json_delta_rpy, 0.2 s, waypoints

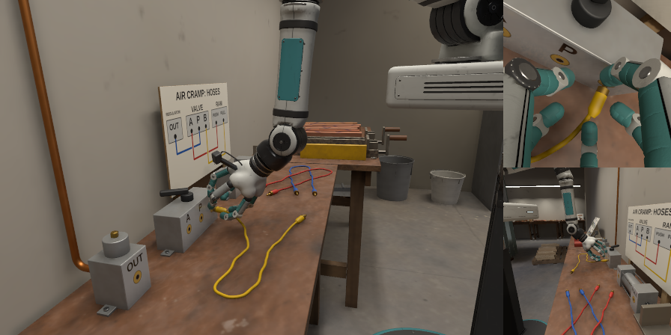R 522 324 74, 70 15 -69, 0 -98 -22, 52, tips 0 -32 147, 32 -11 146, 19 26 146, -20 32 148, -31 -10 147. Base. Camera -12 891 380, 58 -77 -27, -80 -60 -4

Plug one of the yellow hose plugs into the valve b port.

{"arm": {"position": {"x": -0.7, "y": 2.8, "z": 0.4}, "rotation": {"roll": 0.4, "pitch": 0.4, "yaw": 0.6}, "grip": 0.23, "thumb": {"thumb_x": 0.0, "thumb_y": -3.5, "thumb_z": 0.0}, "index": {"index_x": 2.0, "index_y": 0.0, "index_z": 0.0}, "middle": {"middle_x": 2.0, "middle_y": 2.5, "middle_z": 0.0}, "ring": {"ring_x": 0.5, "ring_y": -10.6, "ring_z": -4.1}, "little": {"little_x": -3.0, "little_y": -1.5, "little_z": 0.0}}, "base": {"forward": 0.0, "left": 0.1, "turn_left": 0.0}}
